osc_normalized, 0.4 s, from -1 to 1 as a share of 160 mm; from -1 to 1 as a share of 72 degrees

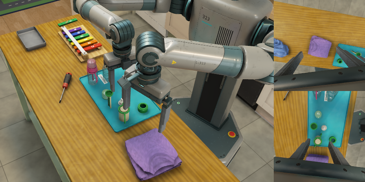R 547 -170 175, -1 0 -100, -91 40 1, 70. L 704 58 302, 0 0 -100, 0 -100 0, 128. Camera 1188 387 1002, -56 -42 -71, -63 77 4

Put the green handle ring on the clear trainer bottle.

[0.057, 0.102, -0.326, 0.000, -0.004, 0.073, -0.10, 0.000, 0.003, 0.000, 0.000, 0.000, 0.001, -1.00]
